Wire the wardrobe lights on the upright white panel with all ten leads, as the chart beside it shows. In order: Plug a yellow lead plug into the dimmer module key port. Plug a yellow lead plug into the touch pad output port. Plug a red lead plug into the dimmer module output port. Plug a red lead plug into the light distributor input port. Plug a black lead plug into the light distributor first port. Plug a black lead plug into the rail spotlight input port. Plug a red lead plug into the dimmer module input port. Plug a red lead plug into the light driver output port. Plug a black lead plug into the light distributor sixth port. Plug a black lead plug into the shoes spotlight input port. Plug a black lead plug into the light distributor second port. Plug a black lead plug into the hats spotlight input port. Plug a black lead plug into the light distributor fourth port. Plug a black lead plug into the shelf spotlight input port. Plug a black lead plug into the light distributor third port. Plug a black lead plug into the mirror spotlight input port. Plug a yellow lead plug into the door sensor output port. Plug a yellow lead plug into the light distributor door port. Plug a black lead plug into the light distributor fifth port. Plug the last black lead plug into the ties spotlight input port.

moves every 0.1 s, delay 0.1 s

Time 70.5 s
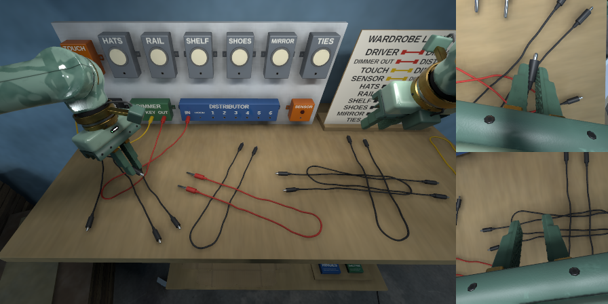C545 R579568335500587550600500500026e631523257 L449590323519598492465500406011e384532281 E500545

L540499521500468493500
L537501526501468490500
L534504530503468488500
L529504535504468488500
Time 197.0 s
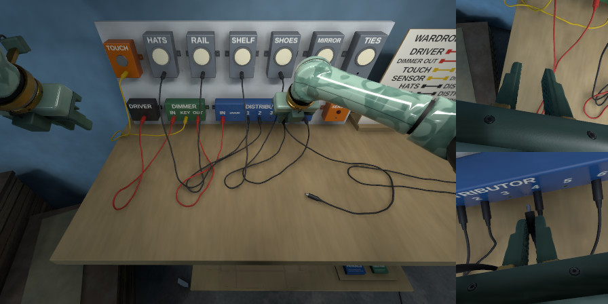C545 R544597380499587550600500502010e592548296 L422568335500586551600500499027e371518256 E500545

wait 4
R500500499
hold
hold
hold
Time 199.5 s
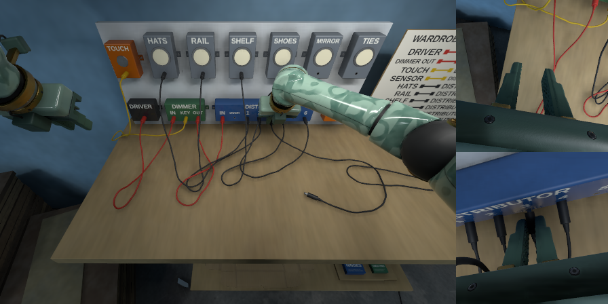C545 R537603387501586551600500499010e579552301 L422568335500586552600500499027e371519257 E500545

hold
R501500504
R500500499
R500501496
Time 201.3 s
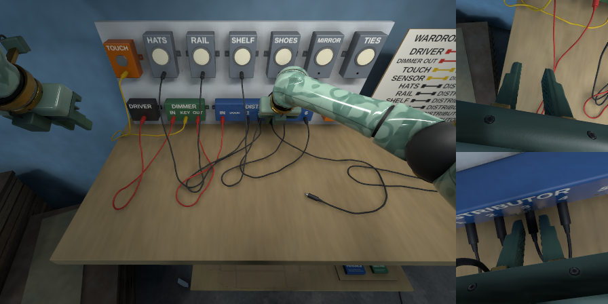C545 R537603386501585553600500499019e581552299 L422568335501586551600500499027e371519256 E500545

R501500495
hold
R500499499
R500499499500500500481
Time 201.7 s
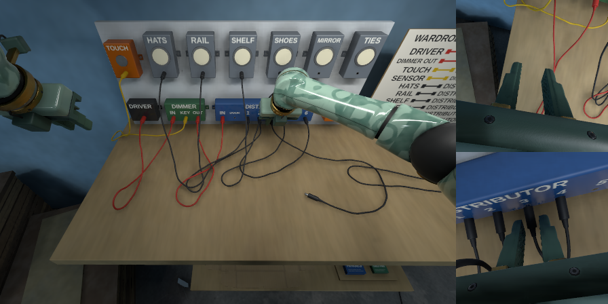C545 R537603384501585553600500499019e583552299 L422568335501586551600500499027e371519256 E500545

hold
hold
hold
R500500500
R500500503
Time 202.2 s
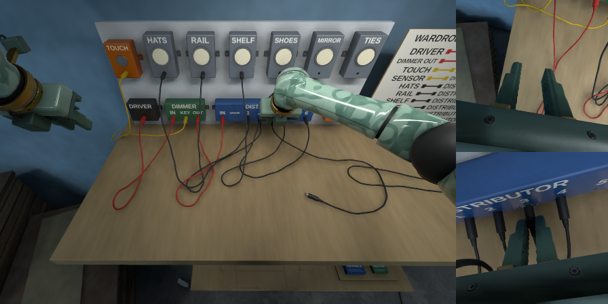C545 R537603384501585553600500499010e583552299 L422568335501586551600500499027e371519256 E500545

R501500506
R501500509500500500500
R501500511
R501500510
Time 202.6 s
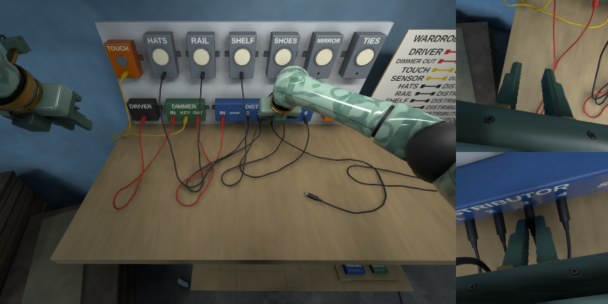C545 R537603386501586551600500499010e581552300 L422568335501586552600500499027e371519257 E500545

hold
hold
R501500505
R501500501503500500514
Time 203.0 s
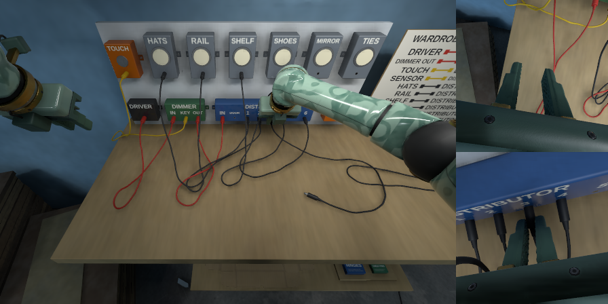C545 R537602386501586551600500499010e580552300 L422568335501586552600500499027e371519257 E500545

R501501500502500500500
R500501500
hold
R500498498
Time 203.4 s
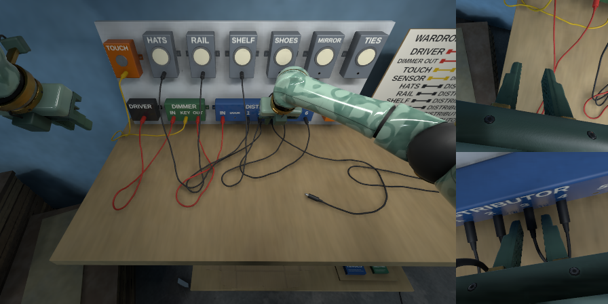C545 R537603385501585553600500499024e582552299 L422568335501586551600500499027e371519256 E500545

R500493495
R500486489e511490498
R501478474
R503475458500498500484
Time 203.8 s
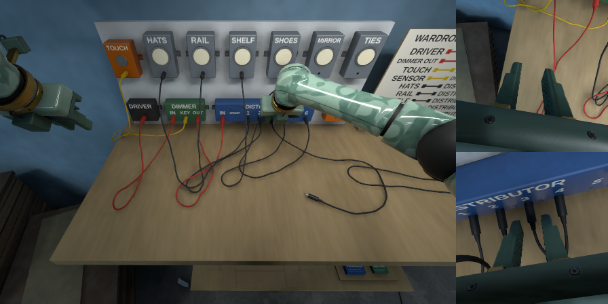C545 R537600383501585553600500499024e584551298 L422568335501586551600500499027e371519256 E500545

R508479445500492500500
R512486439499485500500
R517493436499479499500
R521497436499475499500
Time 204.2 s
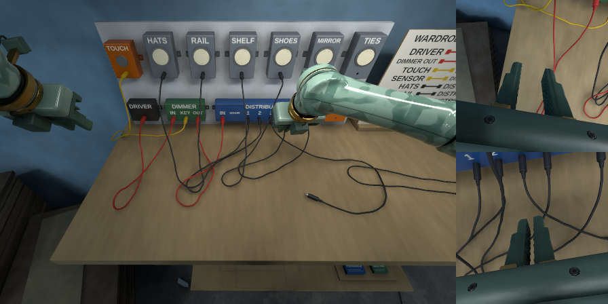C545 R541592359493585553599499514006e602547291 L422569335501586551600500499027e371519256 E500545

R525501437499474499500
R528506439499473499500
R529515443500473499500
R528524448500473499500
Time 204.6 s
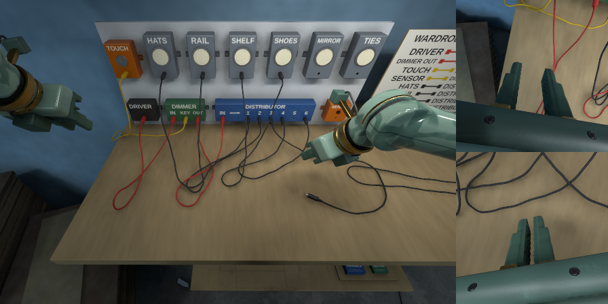C545 R552593333475585546587499550006e624547271 L422568335501586551600500499027e371519256 E500545

R520532462500473498500
R512536476500474498500
R506531489499480499500
R502520495499487500520
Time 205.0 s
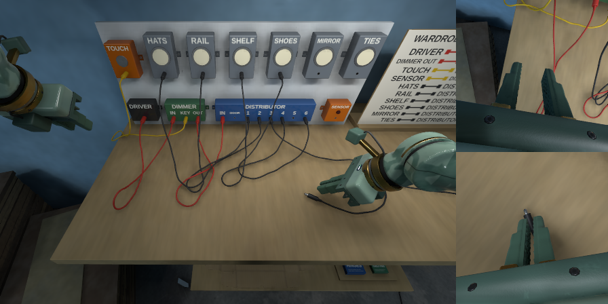C545 R559607319461586534562498578006e633549252 L422568335501586551600500499027e371519256 E500545

R500509498500493500500
hold
hold
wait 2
R502504496498496500500
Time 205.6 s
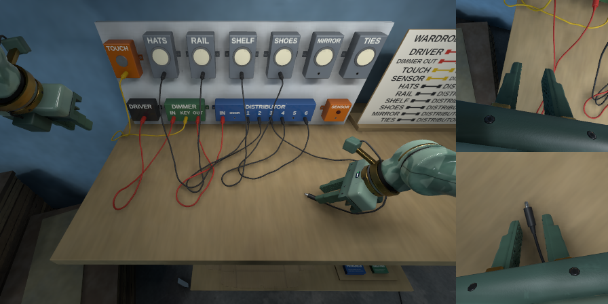C545 R559610318458586530555498583026e633550252 L422568335501586551600500499027e371519256 E500545

R504508493497493499500
R501509497498495499500
R495507502e497501508
R493505505
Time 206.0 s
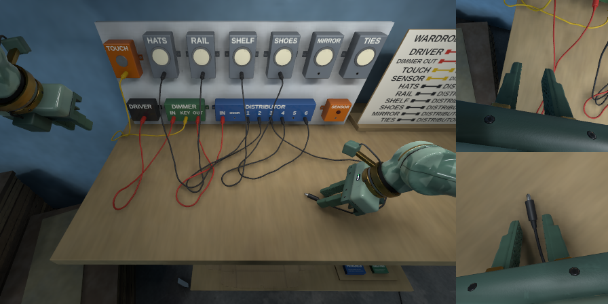C545 R559613317457587525550500587026e633551252 L422568335501586551600500499027e371519256 E500545

R495503504500500500474
R498502501
hold
hold
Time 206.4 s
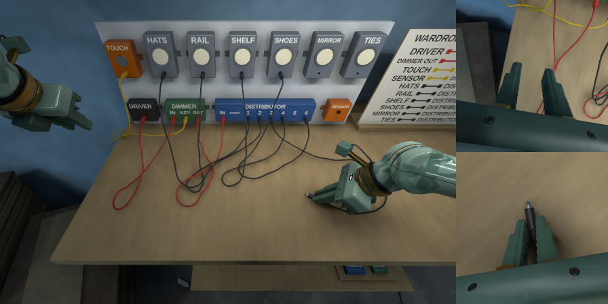C545 R558615318457587524549500587011e632551255 L422568335501586551600500499027e371519256 E500545

R499499500
R499493500
R500484500
R500470500500501500500
